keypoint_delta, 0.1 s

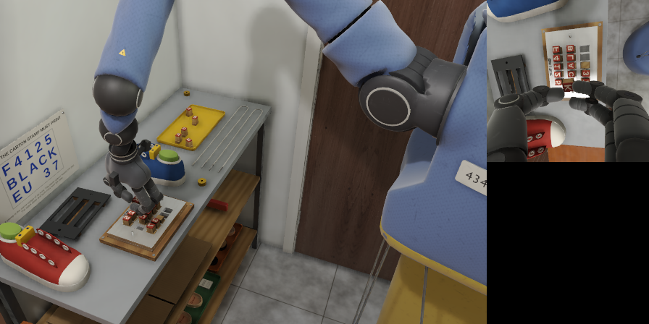R -258 732 790, -5 98 20, 87 14 -47, 9, tips 0 -17 159, 15 16 160, -15 13 159. Base. Camera 1670, 1 60 80, 100 -2 0

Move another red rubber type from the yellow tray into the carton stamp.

R499530493504500498496499502t500502500i500497498m500500500 B500500500
